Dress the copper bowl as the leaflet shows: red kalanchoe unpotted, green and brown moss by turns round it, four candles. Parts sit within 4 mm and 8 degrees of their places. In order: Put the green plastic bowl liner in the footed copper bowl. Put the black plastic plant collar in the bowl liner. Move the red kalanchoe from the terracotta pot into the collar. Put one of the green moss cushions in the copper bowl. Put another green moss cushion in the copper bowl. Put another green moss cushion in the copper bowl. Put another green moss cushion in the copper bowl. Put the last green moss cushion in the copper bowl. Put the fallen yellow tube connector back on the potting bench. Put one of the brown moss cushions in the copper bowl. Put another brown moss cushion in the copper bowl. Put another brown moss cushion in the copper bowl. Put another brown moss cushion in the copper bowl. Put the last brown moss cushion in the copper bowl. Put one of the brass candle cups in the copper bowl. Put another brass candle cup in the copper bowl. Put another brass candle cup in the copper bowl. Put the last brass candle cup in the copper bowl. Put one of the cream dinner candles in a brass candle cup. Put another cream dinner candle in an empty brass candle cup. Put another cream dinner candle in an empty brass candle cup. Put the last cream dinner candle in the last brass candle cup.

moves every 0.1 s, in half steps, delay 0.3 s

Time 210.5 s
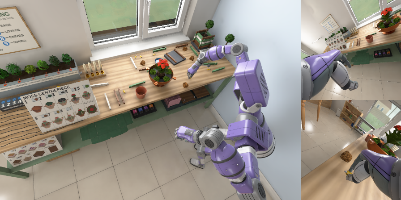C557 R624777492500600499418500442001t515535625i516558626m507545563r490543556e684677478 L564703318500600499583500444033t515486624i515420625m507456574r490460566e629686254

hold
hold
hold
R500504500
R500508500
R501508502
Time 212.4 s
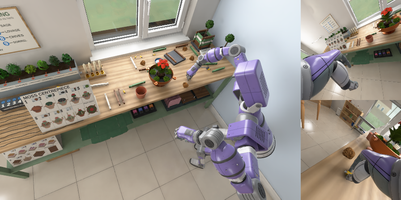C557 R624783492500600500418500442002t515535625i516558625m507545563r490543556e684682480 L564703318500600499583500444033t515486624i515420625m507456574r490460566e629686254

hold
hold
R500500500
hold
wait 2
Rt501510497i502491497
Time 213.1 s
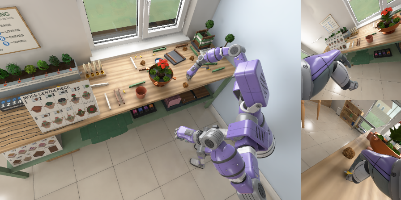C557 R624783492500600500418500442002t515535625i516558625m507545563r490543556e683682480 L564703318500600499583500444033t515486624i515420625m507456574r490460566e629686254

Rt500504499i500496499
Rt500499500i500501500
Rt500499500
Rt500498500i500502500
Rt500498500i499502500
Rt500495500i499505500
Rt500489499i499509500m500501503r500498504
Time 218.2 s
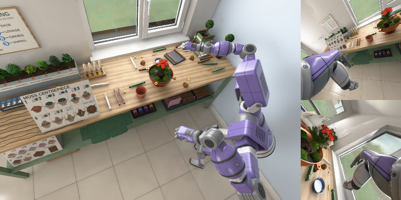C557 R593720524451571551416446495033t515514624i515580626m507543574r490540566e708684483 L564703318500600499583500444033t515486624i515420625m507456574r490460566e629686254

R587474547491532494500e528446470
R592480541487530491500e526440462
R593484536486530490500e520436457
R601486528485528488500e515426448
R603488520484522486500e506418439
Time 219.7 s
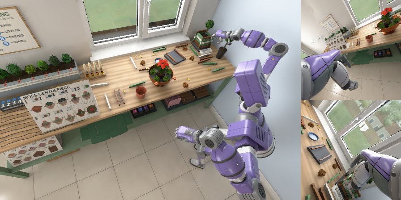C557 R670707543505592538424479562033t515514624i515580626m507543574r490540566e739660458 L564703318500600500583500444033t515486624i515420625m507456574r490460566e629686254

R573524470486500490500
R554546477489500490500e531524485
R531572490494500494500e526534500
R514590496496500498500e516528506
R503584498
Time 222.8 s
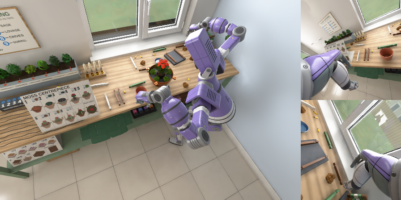C557 R627731594516596522418501557033t515514624i515580626m507543574r490540566e691671518 L509704372500600499587499450033t515486624i515420625m507456574r490460566e579686312

hold
hold
hold
hold
hold
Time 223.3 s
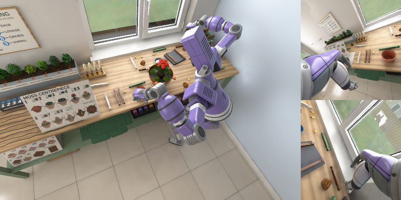C557 R623731598516596523418500557033t515514624i515580626m507543574r490540566e687671522 L506703375500600499587500451033t515486624i515420625m507456574r490460566e576686316

hold
R500526500
R496554502
R495574503
R496582502
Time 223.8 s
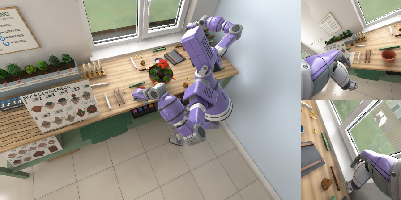C557 R623731598516596523418500557033t515514624i515580626m507543574r490540566e687671522 L506703375500600499587500451033t515486624i515420625m507456574r490460566e576686316

R496586502500498500500
R496582500
R498568501
R498548501
R500526500
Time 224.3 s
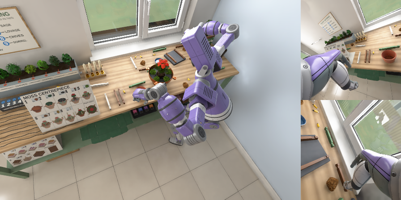C557 R622750598516596522418500557033t515514624i515580626m507543574r490540566e684674527 L506703375500600499587500451033t515486624i515420625m507456574r490460566e576686316

hold
hold
hold
R517508507501508502500
R531524511501514502500
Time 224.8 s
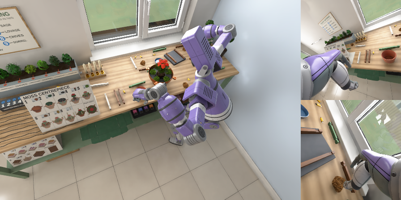C557 R622761598516596523417500556033t515514624i515580626m507543574r490540566e681676531 L506703375500600499587500451033t515486624i515420625m507456574r490460566e576686316

R519554501500510500500
R497578490
R495576494
R499556503
R502532504
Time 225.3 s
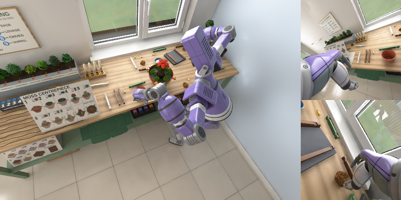C557 R625770599517596521421500562033t515514624i515580626m507543574r490540566e682679532 L506703375500600499587500451033t515486624i515420625m507456574r490460566e576686316

hold
hold
hold
hold
Rt500504500i500497500
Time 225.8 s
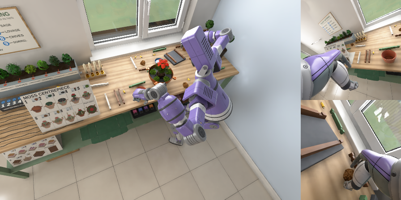C557 R625780599517596522421500562033t515514624i515580626m507543574r490540566e682688536 L506703375500600499587500451033t515486624i515420625m507456574r490460566e576686316

Rt500506500i500495500
Ri500495500
Rt500504500i500494500
Rt500504500i500494500
Ri500494500
Rt500503500i500494500
Rt500503500i500494500
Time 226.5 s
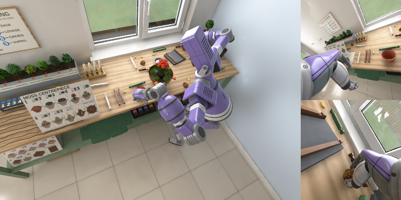C557 R625780599517596522421500562023t516520624i515573626m507543574r490540566e682688536 L506703375500600499587500451033t515486624i515420625m507456574r490460566e576686316

Rt500499500i500498499
Rt500504499i501495498m500500499r500500499
Rt500508499i501493498m500500497r500500497
hold
Rt500508499m500500497r500500497
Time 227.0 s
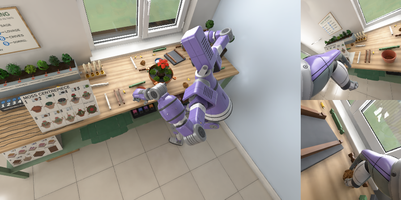C557 R625780599517596522421500562019t515521624i515568626m507543574r490540566e682688536 L506703375500600499587500451033t515486624i515420625m507456574r490460566e576686316

Rt501508499i501492499m500500497r500500497
Ri501492498m500500497
R500496500t501509498i501491498m500500497r500500497
R503468501t501509498i501491498m500500497r500501497
R503438501t501510498m500500497e503458480
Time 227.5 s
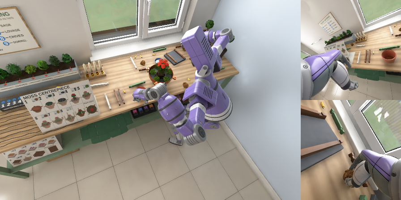C557 R625780599517596522421500562016t515523624i516566625m507543570r490541562e682688536 L506703375500600499587500451033t515486624i515420625m507456574r490460566e576686316

R500430500m500500497r500501497e501450477
R500442500e495456482
R500468500500500500500m500501498r500501498e496474488
Re498492496
R500498500
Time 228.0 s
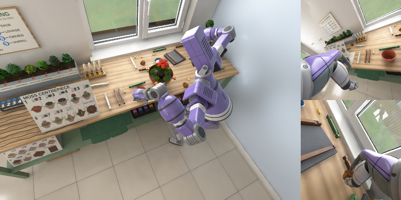C557 R625767599517596522421500562015t516524624i516565625m507543565r490542557e682681533 L506703375500600499587500451033t515486624i515420625m507456574r490460566e576686316

R500500500m500501499r500501500
R495500496
R477494478496492500500
R457488457493482499500
R441484438491474500500
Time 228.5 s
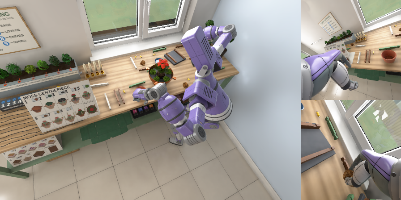C557 R625765599517596522421500562015t516525624i516565625m507545563r490543556e682677531 L506703375500600499587500451033t515486624i515420625m507456574r490460566e576686316

R432482430488470499500
R431482428487470500500
R428482427487470500500e498512510
R429482429487472500500
R428482427487472500500
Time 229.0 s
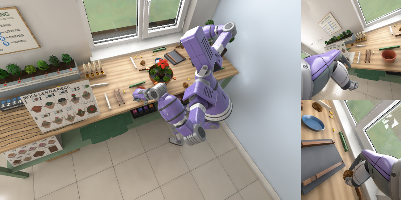C557 R611761584514598517410505544015t516525624i516565625m507545563r490543556e679673531 L506703375500600499587500451033t515486624i515420625m507456574r490460566e576686316

R428482427487470500500
R428482427487470500500
R428482427487470500500
R428482427488470499500
R427480430488470499500
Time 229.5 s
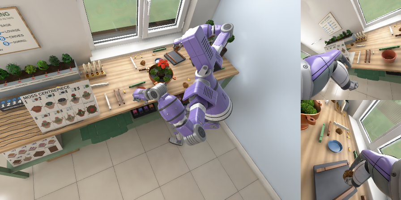C557 R592756564510599509402509517014t516525624i516565625m507545563r490543556e677678535 L506703375500600499587500451033t515486624i515420625m507456574r490460566e576686316

R427482430487470500500
R428482427487470500500
R429482429487472500500
R427482430487472500500e399656535
R427484430487472500500e376642517
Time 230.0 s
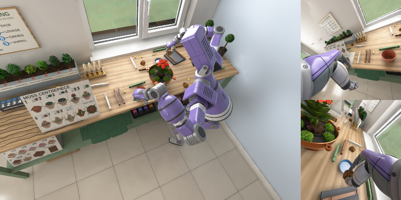C557 R572751544510600500401510488014t516526624i516565625m507545563r490543556e667691546 L506703375500600499587500451033t515486624i515420625m507456574r490460566e576686316

R426482428488470499500
R427480425488470499500
R426480423488470499500
R427482425488470499500
R428482427488470499500
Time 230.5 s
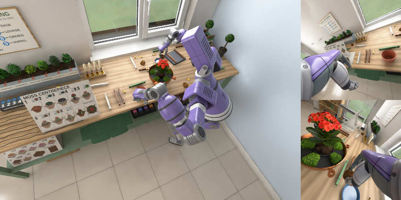C557 R553746524511599491408507461014t516526624i516564625m507545563r490543556e639725553 L506703375500600499587500451033t515486624i515420625m507456574r490460566e576686316

R430484430489472501500
R442486440489476501500
R456488455492482502500
R479494477
R494498492498498501500
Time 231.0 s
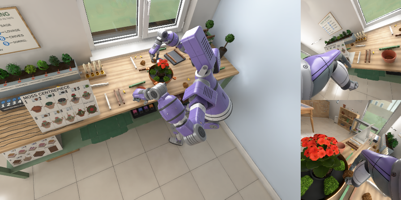C557 R534741504516598484423502437013t516526624i516564625m507545563r490543556e606733545 L506703375500600499587500451033t515486624i515420625m507456574r490460566e576686316

hold
hold
R523514497500502500500
R544528493500504500500
R545532492
